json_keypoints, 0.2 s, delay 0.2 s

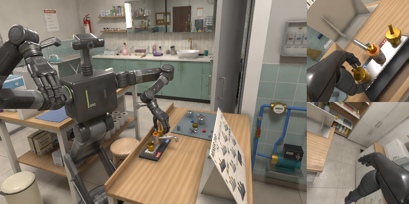R 367 -342 465, 0 0 -100, 100 0 0, 96, tips 15 -12 123, 21 106 124, 4 106 125, -13 107 122, -28 104 102. L 371 215 75, 4 2 -100, -100 -2 -4, 50, tips 15 -14 124, 23 -79 125, 6 -79 126, -9 -40 66, -21 -39 59. Base. Camera 1116 -592 703, -65 66 -37, 72 69 -4
{"right": {"points": [367.4, -341.7, 584.5, 309.2, -341.7, 464.6, 425.2, -341.6, 464.4], "thumb": [15.0, -12.0, 123.1], "index": [21.1, 105.6, 124.2], "middle": [4.0, 106.3, 125.3], "ring": [-12.5, 106.7, 121.6], "little": [-28.1, 104.4, 102.2]}, "left": {"points": [365.6, 213.4, 194.9, 335.9, 214.7, 73.4, 406.0, 215.9, 76.6], "thumb": [14.6, -14.1, 124.4], "index": [23.4, -79.2, 125.2], "middle": [5.8, -79.2, 125.7], "ring": [-9.5, -40.1, 65.7], "little": [-21.1, -38.7, 59.2]}, "base": [0.0, 0.0, 0.000]}

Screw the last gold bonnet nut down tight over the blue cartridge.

{"right": {"points": [368.8, -342.8, 584.2, 310.6, -342.9, 464.3, 426.6, -342.8, 464.2]}, "left": {"points": [370.0, 210.0, 194.5, 349.0, 189.8, 72.9, 395.5, 242.0, 76.4], "thumb": [14.7, -14.2, 124.4], "index": [23.4, -79.4, 125.2], "little": [-21.3, -39.2, 58.9]}}
